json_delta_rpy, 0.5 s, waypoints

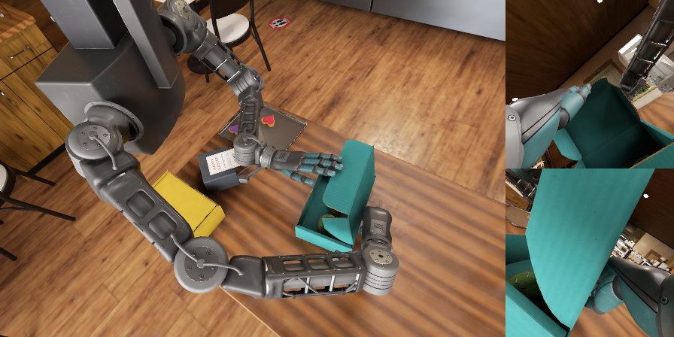R 641 -189 53, 6 35 -93, 14 92 36, 0, tips 14 42 123, 22 51 125, 4 50 125, -12 51 122. L 497 -133 144, 77 -22 -60, -58 16 -80, 30, tips 55 -104 74, 26 -145 95, 4 -153 102, -18 -146 96. Base. Camera 497 -547 839, -22 53 -82, 97 18 -14

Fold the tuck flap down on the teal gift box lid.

{"right": {"position": {"x": 0.3, "y": -0.5, "z": 0.2}, "thumb": {"thumb_x": 0.5, "thumb_y": 1.2, "thumb_z": -0.4}, "index": {"index_x": -0.2, "index_y": -2.4, "index_z": -0.8}, "middle": {"middle_x": 0.1, "middle_y": -0.8, "middle_z": -0.5}}, "left": {"position": {"x": 4.8, "y": -1.3, "z": -25.7}, "rotation": {"roll": -0.4, "pitch": -1.4, "yaw": 0.1}, "grip": 0.27, "thumb": {"thumb_x": 0.8, "thumb_y": 0.3, "thumb_z": 0.1}, "index": {"index_x": 1.0, "index_y": 6.0, "index_z": 7.0}, "middle": {"middle_x": 0.0, "middle_y": 0.0, "middle_z": -0.2}, "ring": {"ring_x": 0.0, "ring_y": 6.0, "ring_z": 7.0}}}
